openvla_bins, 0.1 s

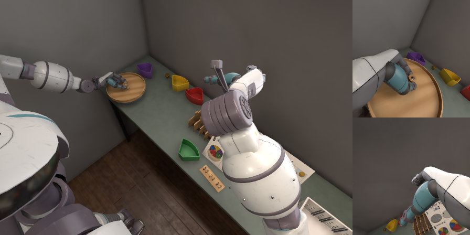R 169 -131 624, -20 -36 91, 97 -22 13, 119, tips 21 -14 152, 30 130 154, 6 130 154. L -335 -214 1290, 82 30 49, 6 80 -59, 10, tips 21 -36 153, 24 -77 155, 9 -56 78. Base. Camera 1024, -1 -57 -82

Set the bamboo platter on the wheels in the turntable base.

128 128 128 128 128 128 255 128 128 128 128 128 128 128 128 128 128 129 129 128 128 128 0 126 140 132 126 116 132 128 128 128 128 128 128
